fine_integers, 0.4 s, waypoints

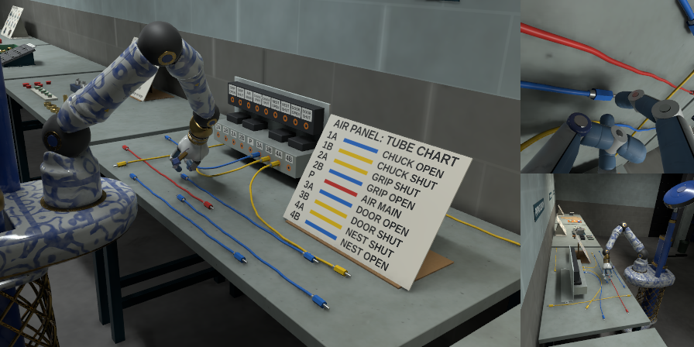R 433 104 35, 1 55 -83, 2 83 55, 28, tips 0 28 102, 17 9 146, -17 9 146. Base. Camera -276 -1269 609, 55 76 -36, 81 -58 2
43323,10391,3477,368,29997,9079,2839,0,2849,10199,1664,920,14624,-1660,940,14643,0,0,0

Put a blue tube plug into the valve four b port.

43377,9891,1282,13,30843,6092,2882,0,2832,10186,1692,903,14552,-1674,924,14654,15,50,0
